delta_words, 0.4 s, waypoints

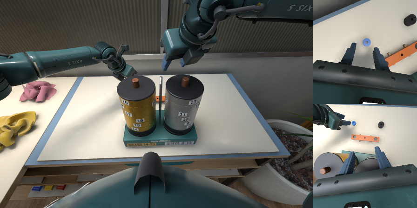R 53 206 354, -19 85 50, 93 -1 36, 50. L -112 396 529, 31 86 40, 81 -1 -59, 44. Base. Head -2 47. Camera 480, 0 73 68, 100 0 0

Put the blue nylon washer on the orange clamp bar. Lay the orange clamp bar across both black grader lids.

R left 33 down 54 away 62 tipnear 2 ccw 28 tipright 1 L right 28 down 11 away 19 cw 10 B500500500 E500500
